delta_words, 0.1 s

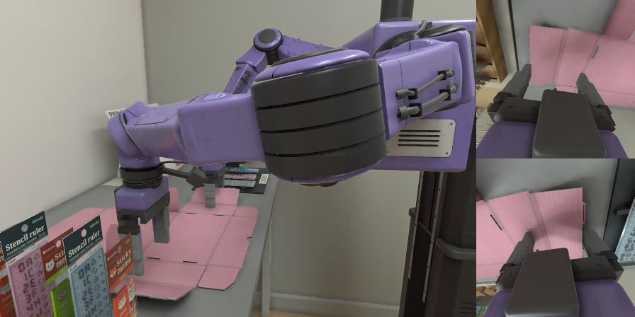R -72 343 932, 0 100 -3, 20 3 98, 93. L -155 282 507, 0 100 2, 19 -2 98, 93. Base. Camera 358, 0 23 97, 100 1 0

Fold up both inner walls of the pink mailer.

R near 1 tipaway 0 close 1 L left 5 down 43 near 24 tipaway 1 B500500500
